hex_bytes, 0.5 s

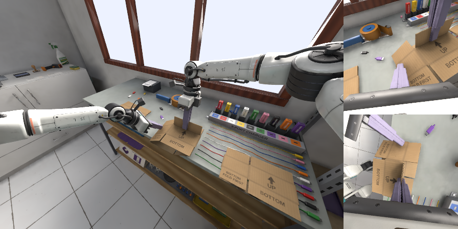R 67 387 405, -7 99 -13, 53 14 84, 2. L -66 437 453, 56 70 43, 61 0 -80, 0. Base. Head -7 38. Camera 478, 0 61 79, 100 0 0

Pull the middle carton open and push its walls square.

A337C17046DA80280AFFF7D27697E3800800800FF5800800800800800
